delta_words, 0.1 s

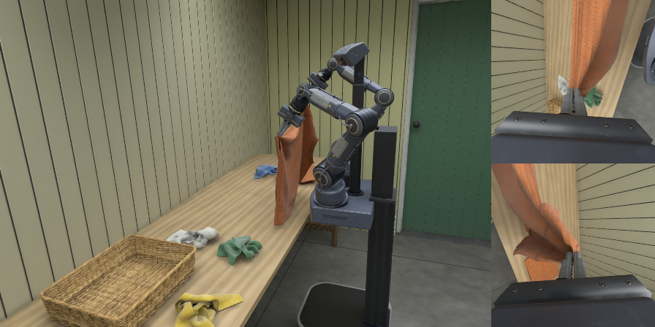R 330 196 2017, -64 72 28, -66 -70 28, 4. L 143 322 1596, -51 83 23, 76 56 -33, 2. Base. Camera 1612, -1 28 96, 100 5 0

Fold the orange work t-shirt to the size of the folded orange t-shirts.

R right 13 up 43 near 4 tipaway 2 tipleft 5 close 2 L right 13 up 42 near 4 tipaway 2 tipleft 5 close 2 B500500500
